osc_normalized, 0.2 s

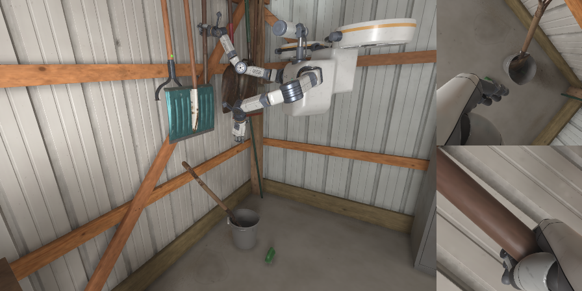R 570 -491 1847, 95 -26 15, -29 -94 18, 0, tips 35 76 92, 19 34 104, 6 31 76, -8 26 73, -17 28 85. L 381 42 1214, -59 -72 -36, -50 -1 86, 96, tips 15 12 123, 21 -106 124, 4 -106 125, -13 -107 122, -28 -104 102. Camera 675 1233 1533, -12 -94 -31, -99 14 -5

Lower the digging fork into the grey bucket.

[0.015, -0.003, 0.027, -0.016, -0.006, -0.003, 1.00, 0.000, 0.000, 0.000, 0.000, 0.000, 0.000, 0.000, 0.000, 0.000, 0.000, 0.000, 0.000, 0.000, 0.000, 0.000, 0.000, 0.000, 0.000, 0.000, 0.000, 0.000, -1.00, 0.000, 0.000, 0.000, 0.000, 0.000, 0.000, 0.000, 0.000, 0.000, 0.000, 0.000, 0.000, 0.000, 0.000, 0.000]
